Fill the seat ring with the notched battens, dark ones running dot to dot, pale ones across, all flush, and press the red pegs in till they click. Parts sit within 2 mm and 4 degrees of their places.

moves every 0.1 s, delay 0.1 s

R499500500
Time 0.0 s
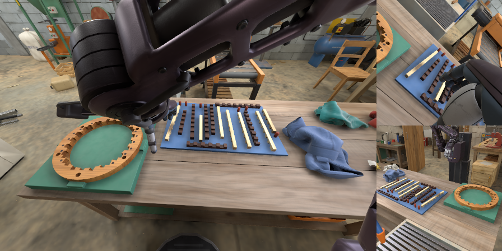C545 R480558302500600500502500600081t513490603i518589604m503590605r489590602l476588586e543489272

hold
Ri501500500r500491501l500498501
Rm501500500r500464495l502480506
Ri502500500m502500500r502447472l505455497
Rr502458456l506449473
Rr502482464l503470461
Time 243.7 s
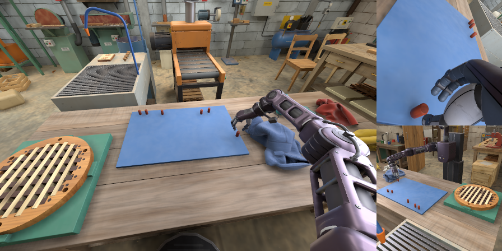C545 R561620362500600500404500526027t513520604i520559605m505559605r491534555l482533550e583568294

R499510499
R499507499t500505500i500495500m500495500
R499504499
R499502499t499505500i500495500m500495500
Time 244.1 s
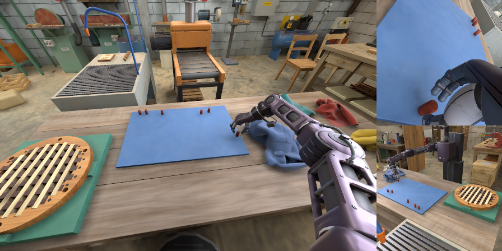C545 R561624362500600500404500526022t513522604i520556605m505556605r491534555l482533550e582570294

Rt499504500i500495500m500495500
Rt500504500i500495500m500495500
Rt500504500i500494500m500495500
Rt500499500i500494500m500495500
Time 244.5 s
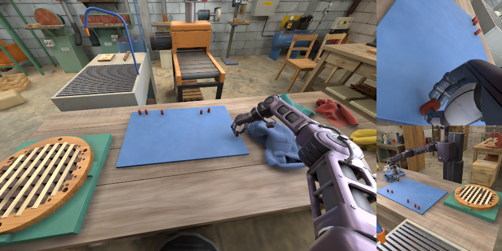C545 R561624362500600500404500526012t512526605i520551606m505550605r491534555l482533550e582570294

Rt500503499i499498499m500499499
Rt501509497i499498498m500498498r500500499l500500499
R499497499t502515496i499497498m500497498r500500497l501500498
R499494499t502514496i499495498m500496498
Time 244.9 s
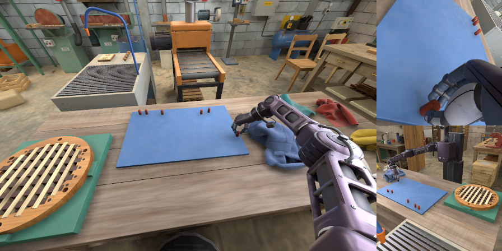C545 R561624362500600500404500526010t512527604i520549605m505549605r491534555l482533549e582570294

R499490499t501512496i499494498m500495498r500500498l501501498
R499486499r500500498l501500498
R499478499r500500498l500500498
R499470499t501511497r500500498l500500498e506484498
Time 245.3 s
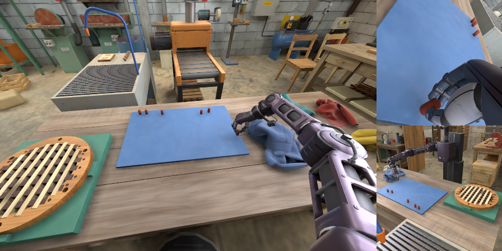C545 R561620362500600500404500526009t513528604i520550605m506549605r492534552l483533547e583568293

R499466499e506481497
R499466499r500500498l500500498e504482500
R499474499
R499483499
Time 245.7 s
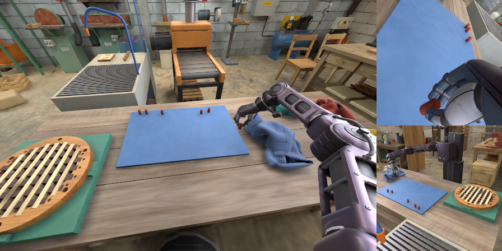C545 R561608362500600500404500526009t513528604i520550605m506549605r492534549l482533544e585561293

R499492499r500501498l500501499
hold
hold
hold
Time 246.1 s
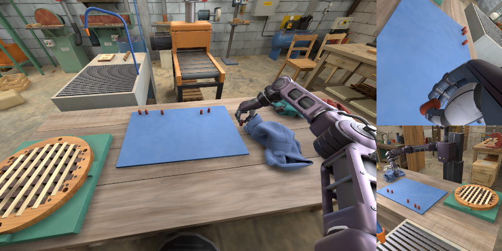C545 R561605362500600500404500526009t513528604i520550605m506549605r492535547l482534543e585560293

B500502504
R499499499 B500507517
B499514535
B499520552
B499524562
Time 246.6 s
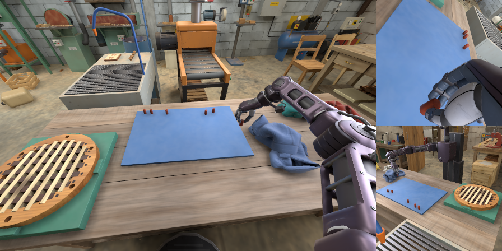C545 R560605362500600500404500526009t513528604i520550605m506549605r492535547l482534543e581560295

B499526565
B498524562
R501499498 B498520553
B499514538
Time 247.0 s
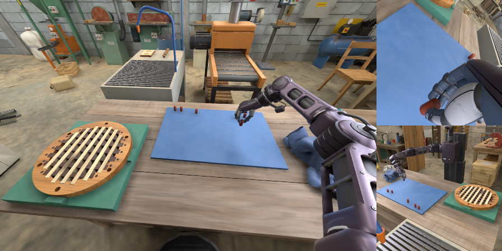C545 R561605362500600500404500526009t513528604i520550605m506549605r492535547l482534543e584560294

B500508520
B501505512
B502507519
B504514537
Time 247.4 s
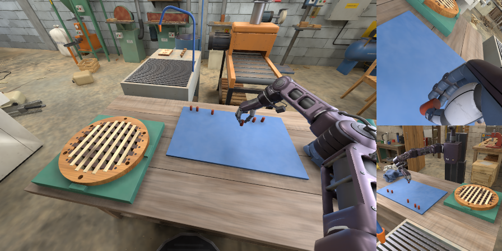C545 R561605362500600500404500526009t513528604i520550605m506549605r492535547l482534543e584560294

B505520553
B506524564
B505525566
B505524562
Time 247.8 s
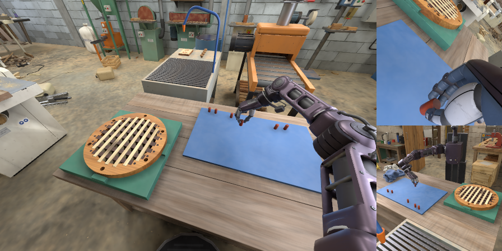C545 R561605362500600500404500526009t513528604i520550605m506549605r492535547l482534543e582560295

B504520551
B504514537
B502506519
B502504512
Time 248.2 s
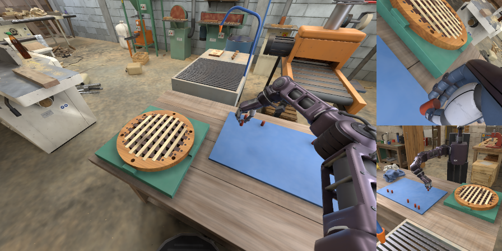C545 R562605362500600500404500526009t513528604i520550605m506549605r492535547l482534543e586560293

Rt502511496m499494497r500501499l500501500 B504507521
B508513540
R494500502500500499500 B512518556
B513522564
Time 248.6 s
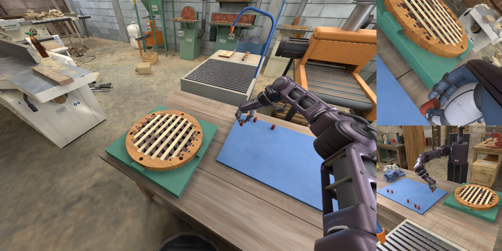C545 R561605363500600500404500526009t513528604i520550605m505549605r492536547l481535543e581560297

B513523565
B512521560
B510516547
B506510531
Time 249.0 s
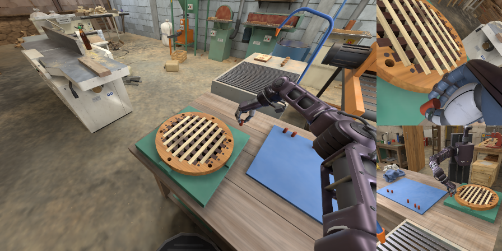C545 R561605362501600500404501526008t513528604i520550605m505549605r492536547l481535543e584560294

hold
hold
hold
hold
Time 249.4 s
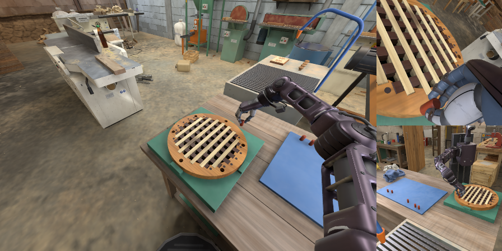C545 R561605362500600500404500526008t513528604i520550605m505549605r492536547l481535543e586560293

R497499500
Rm500496499
hold
hold
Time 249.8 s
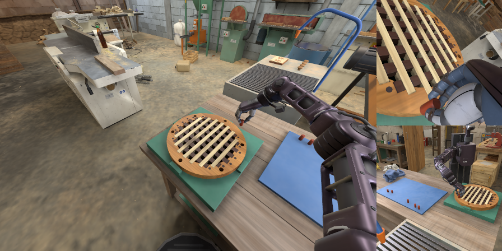C545 R561605362500600500404500526008t513528604i520550605m505549605r492536547l481535543e586560293

hold
R498499498
R492497495
R485496490500501500500
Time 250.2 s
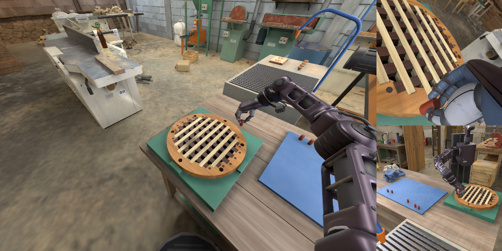C545 R560605362500600500404500526008t513528604i520550605m505549605r492536547l481535543e586560292

R475496484
R466498479501502501500
R457500473
R451501470500502501500
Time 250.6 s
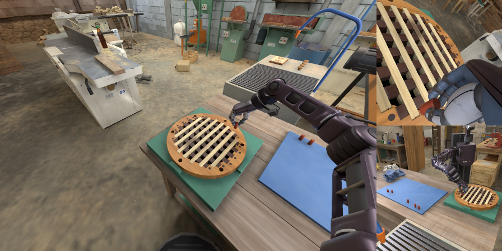C545 R548604354500600501404500529008t513528604i520550605m505549605r492536547l481535543e592560287

R448501468500502501500e508497492
R447501467500503501500e505495495
R448501467501502502500e501496499
R447502467501502502500e496498504
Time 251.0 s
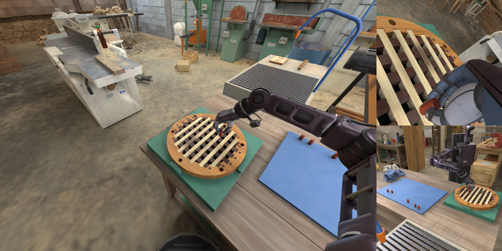C545 R528605342499600501405499532008t513528604i520550605m505549605r492536547l481535543e594559286

R447502467500502501500t500511497i498493498m500495498e491498509
R447502467500502501500e488496512
R448502468500502501500
R450504469500503501500
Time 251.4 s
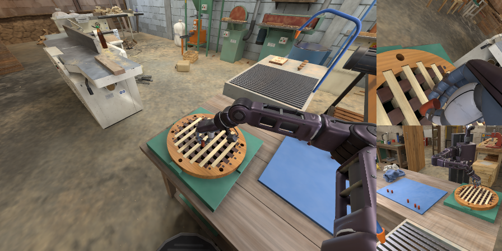C545 R508606330498600502406498534009t512528604i520549606m505549605r492536547l481535543e589558290

R455504472500503501500
R461505476
R471506483500501501500
R481507488500501501500
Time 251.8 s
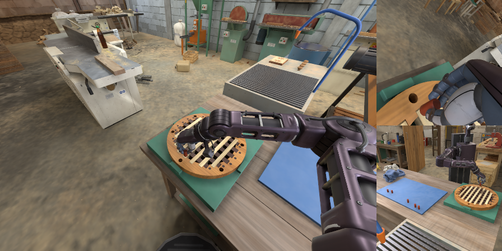C545 R493608321497600502407497537009t512528604i520549606m505549605r492536547l481535543e581560297

R490505493
hold
hold
hold
R499502500500500501500
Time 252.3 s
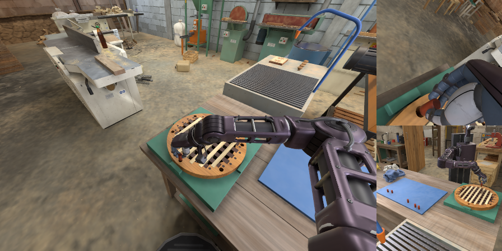C545 R490610319497600502407496537009t512528604i520549606m505549605r492536547l481535543e579561297

R499505500
R499505500500500501500
hold
R499502499
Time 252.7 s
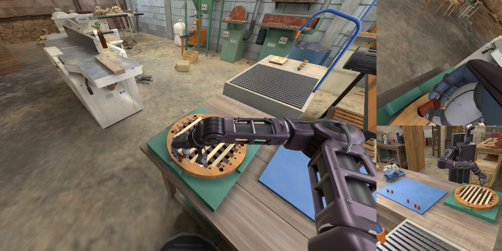C545 R490611319495600502407495537009t512528604i520549606m505549605r492536547l481535543e579562297

R499504499
R499506499
R499506500
hold
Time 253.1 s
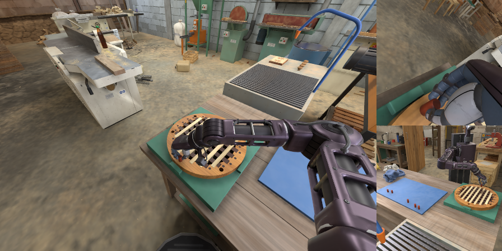C545 R490613319495600502407495537009t512528604i520549606m505549605r492536547l481535543e579564297

hold
hold
R499503499t503517494i499491497m499492496r500500501
R499505499t503522491i498488495m499490494
R499507499
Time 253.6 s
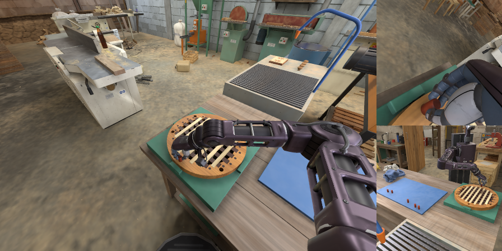C545 R490614319495600502407495537008t512529604i520549605m505548605r492536547l481535543e579564297

R499507499t503522491i497487495m500490496
R499506499m500490496r500500499
hold
hold
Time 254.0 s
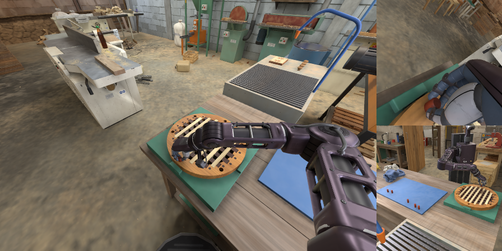C545 R490616319495600503407494537007t512529604i520549605m504547605r492536547l481535543e579565297

hold
Rt502512496i499493498m500495498
Rt501500500i500501500m500499500
Rt500498500i500502500m500502500
Rt500496500i500504500m500504500
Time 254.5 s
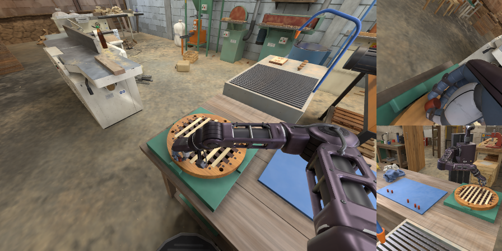C545 R490616319495600503407495537009t512528604i521550606m504548605r492536547l481535543e579566297

Rt500494500i500507500m500508500r500500501l500500501
Rt500494500i499506500m501508500r500499503l501498504
Rt501494500i499503499m501505500r500497504l500499503
Rr500499505l501499504
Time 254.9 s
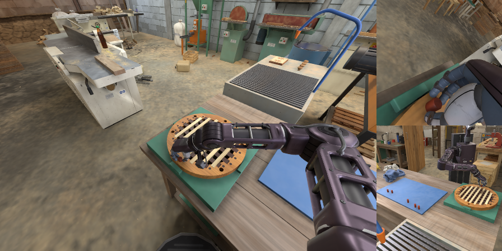C545 R490616319495600502407495537021t512523604i520557606m505556605r492535549l482534545e579566297

R499495500l500499503
R499488500r500500502
R498483500t500501500r500500502e500486502
R496485500t500502500l501500501
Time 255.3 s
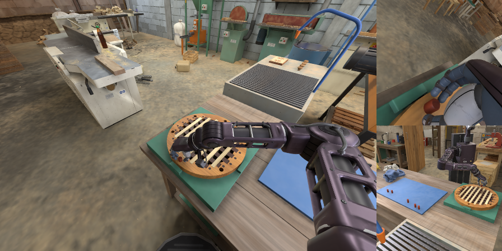C545 R490614319495600502407495537025t513520604i520557605m505557605r492534553l482533549e579563297

R493490501r500500502
R491495502t500502500
R491498503
R493501502
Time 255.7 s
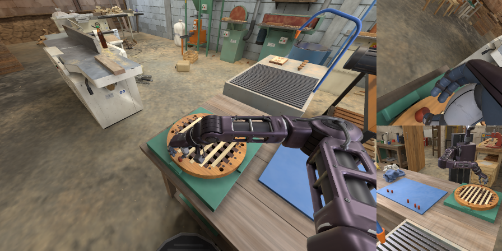C545 R488610320495600502407495537022t513522604i520557605m505557605r492534555l482533550e577561299

R495503501
R497505500
R499506500
R499507499
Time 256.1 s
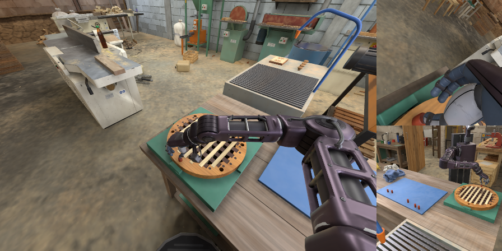C545 R486611321495600502407495537022t513522604i520557605m505557605r492534555l483533550e576562299

R499508499
R499510499i500500501
R499512500t500500501
R499513500
